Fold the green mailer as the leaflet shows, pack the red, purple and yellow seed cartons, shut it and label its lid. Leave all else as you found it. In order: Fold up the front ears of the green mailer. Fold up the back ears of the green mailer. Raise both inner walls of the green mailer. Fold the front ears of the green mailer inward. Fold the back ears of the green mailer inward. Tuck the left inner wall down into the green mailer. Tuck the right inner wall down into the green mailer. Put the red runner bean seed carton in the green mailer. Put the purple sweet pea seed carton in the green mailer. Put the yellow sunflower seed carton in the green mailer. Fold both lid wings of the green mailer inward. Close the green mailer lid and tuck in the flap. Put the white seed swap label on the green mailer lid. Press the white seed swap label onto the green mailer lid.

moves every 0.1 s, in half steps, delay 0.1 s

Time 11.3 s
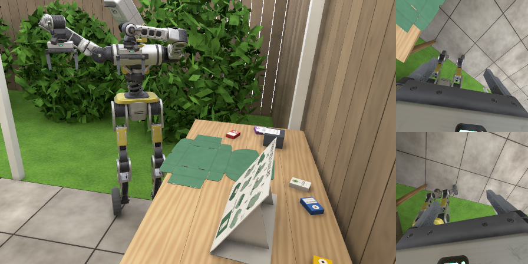C523 R333584630500600500404500473110e296537695 L415589636500600500404500472110e473546672

B500500445
B500500451
B500500456
R501500498 B500500461
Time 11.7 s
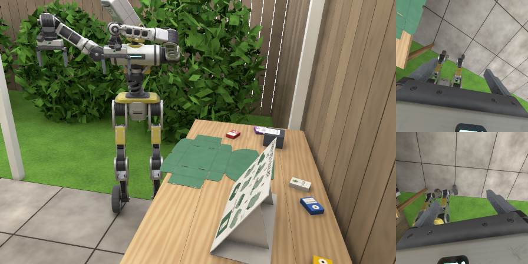C523 R317584643500600500401500489110e291537712 L398589636500600500401500489110e463546663

B500500467
B500500473
R503500499 B500500479
L503500499 B500500486
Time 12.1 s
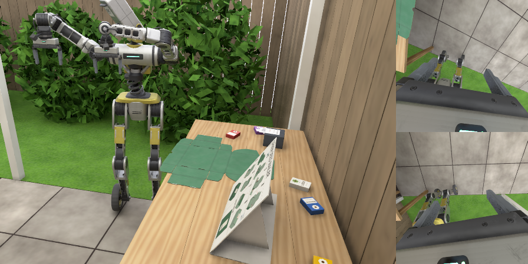C523 R308584652500600500400500498110e290537722 L389589637500600500400500498110e456546658

B500500492
B501500497
B507500500
B516500500
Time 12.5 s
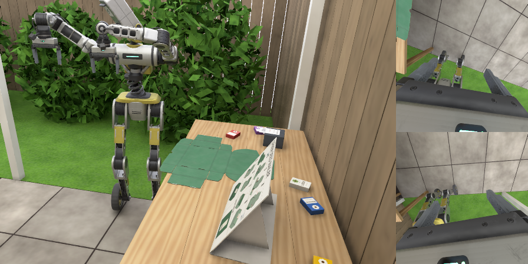C523 R307584654500600500400500500110e290537723 L387589638500600500400500500110e455546656

B526500500
B535500500
B543500500
B549500499
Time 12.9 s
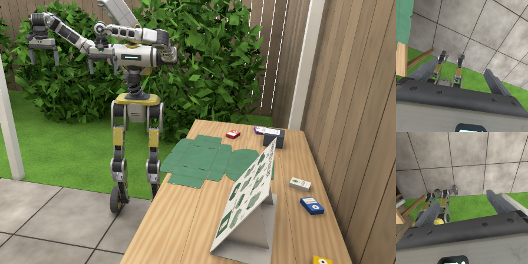C523 R307584641500600500400500500110e290537708 L387589625500600500400500500110e455546642

B555500499
B560500499
B564500499
B567500499
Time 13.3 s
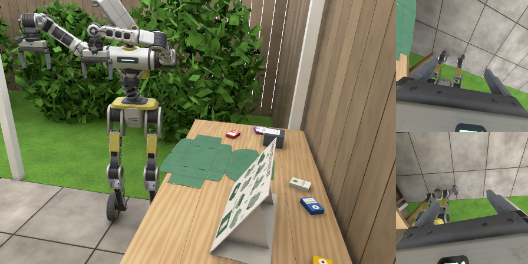C523 R306584616500600500400500501110e289537682 L386589600500600500400500500110e455546616

B568500500
B568500500
B566500499
B564500499
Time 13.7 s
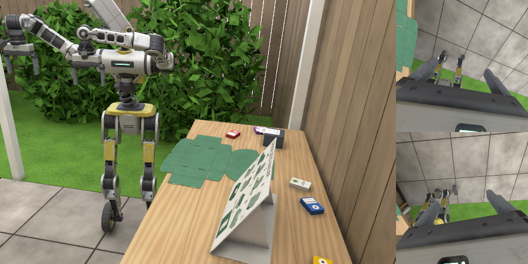C523 R306584586500600500400500501110e289537653 L386589570500600500400500501110e455546586

B560500499
B554500500
B548500500
B541500499
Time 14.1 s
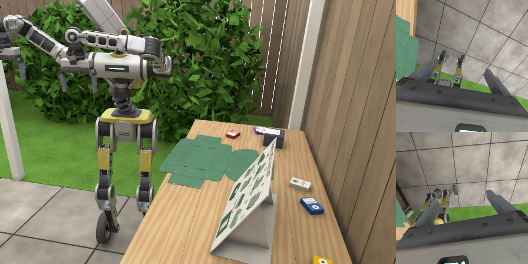C523 R306584560500600500400500501110e289537628 L386589544500600500400500501110e454546561

B533500499
B524500500
B515500500
hold
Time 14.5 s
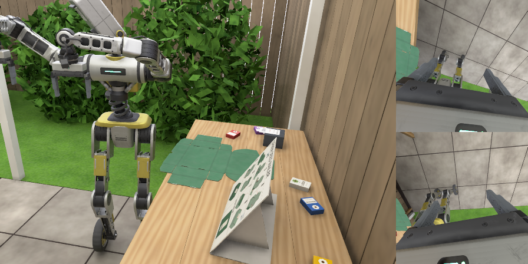C523 R305584547500600500400500501110e289537617 L385589530500600500400500501110e454546550

B500500504
B499500511
B500500519
B501500526
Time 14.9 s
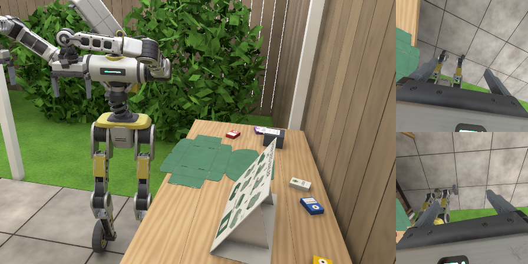C523 R307584545500600500400500499110e289537614 L388589530500600500400500499110e456546551

R502500496 B501500533
L502500501 B500500540
B500500547
B500500554
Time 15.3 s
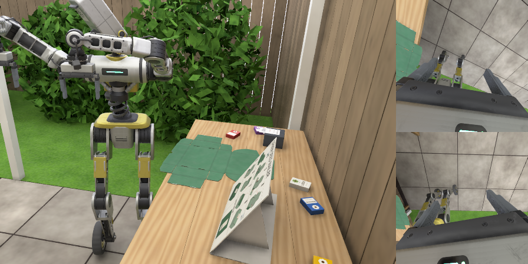C523 R317584534500600500401500488110e292536599 L399589529500600500401500488110e466546558

B500500559
B500500564
R502500501 L502498501 B500500569
B500500573
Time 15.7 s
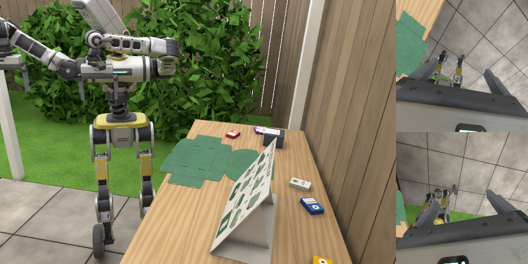C523 R337584519500600500405500470110e300536578 L418589529500600500405500470110e479546571

B500500576
B500500578
B500500580
B500500581
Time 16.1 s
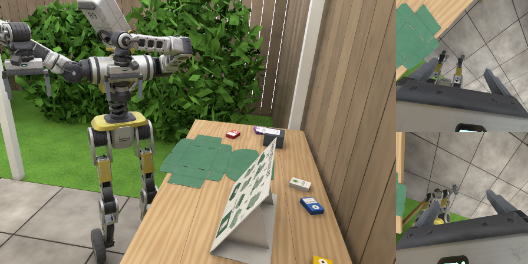C523 R364584506500600500414500448110e316536554 L441589534500600500415500448110e490546590

B500500582
B500500582
B500500581
B500500579
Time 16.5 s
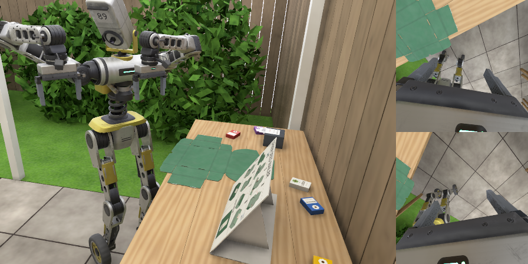C523 R397584500500600500430500428110e337536534 L464589546500600500430500428110e498546612

B500500577
L500500500 B500500574
B500500570
B500500565
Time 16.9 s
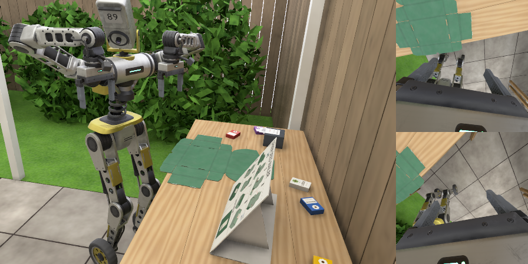C523 R427584501500600500449500414110e361536521 L481589562500600500449500414110e499546633

B500500560
B500500554
B500500548
B500500542
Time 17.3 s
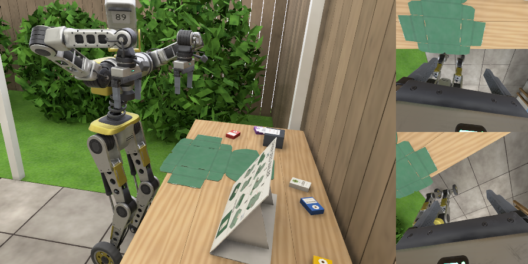C523 R449584507500600500465500406110e380536514 L492589576500600500465500406110e497546649

R498500499 B500500536
L499500497 B500500529
B500500521
B500500513
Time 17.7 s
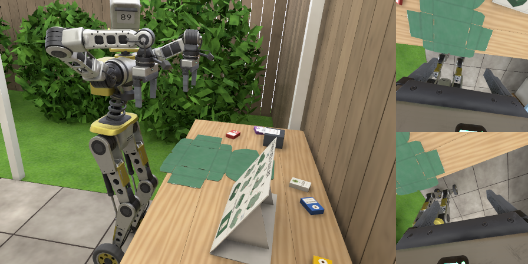C523 R462584512500600500475500403110e390536512 L497589585500600500475500403110e495546657

R498500499
hold
hold
hold
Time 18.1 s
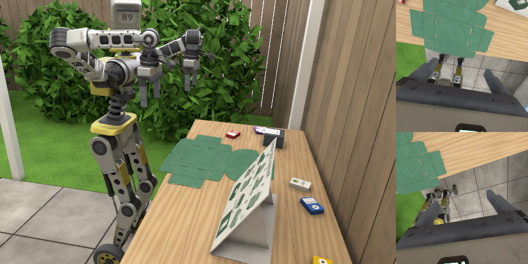C523 R463584512500600500476500403110e391536512 L498589586500600500476500403110e495546658

hold
R492518480513512493460 L500532522500500500460
R486538461528524485460 L497564546497500501460
R495558462540526482460 L497578555497500501468
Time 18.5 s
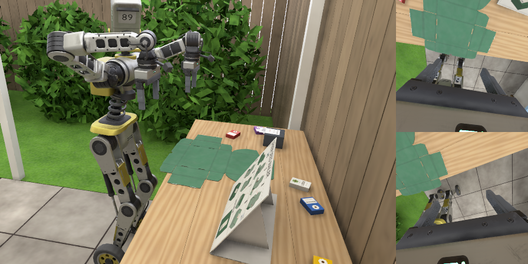C523 R461588508506599510468512406077e387545508 L497596591500600499476499403070e498549663

R508572475544522484483 L497580559
R531588500547516488500 L498582562497500501500e521534565
R551590524545508491500 L498576557e516530562
R549566532531502496500 L499556542e510524543
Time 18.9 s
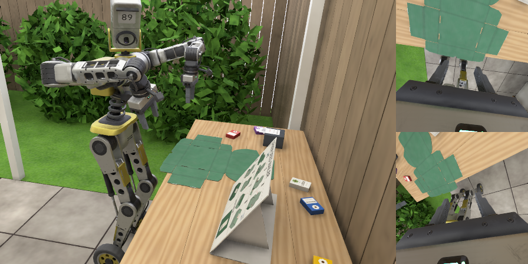C523 R468606508518589542460546421060e388565501 L497614604500600497476497403060e503556678

R537538528517498497500e543618481 L498536526e505516525
R529524526512496499500e547624490 L497524519499500502500e503512520
R531520527510496498500e547590499 L500524518
R532522530511496501500e541556503 L500526518
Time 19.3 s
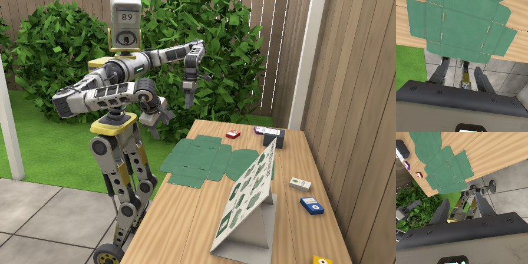C523 R475613514518583553462555426060e397588499 L496620609499600497476497403060e504560683

R532522530511496501500e538540504 L500524518
R544526545511490501500 L498534526498500499500
R575532583513482502500 L499558542
R596530616509474505500e632562536 L499578555497500501500
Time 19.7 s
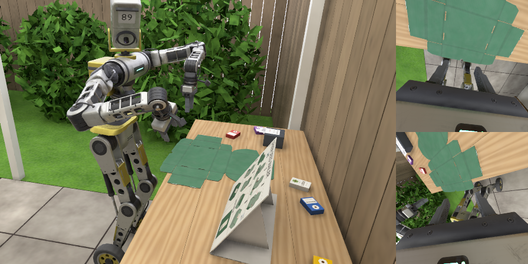C523 R486619525513578561467562428060e412601501 L496629615499600496476496403060e504564689

R597518632497468505500e639530544 L499582560
R589506635484466505500e639492548 L496580561497500501500
R581498636470466505500e638456555 L496580561497500501500
R577494627451468500500e635430566 L497582559497500501500
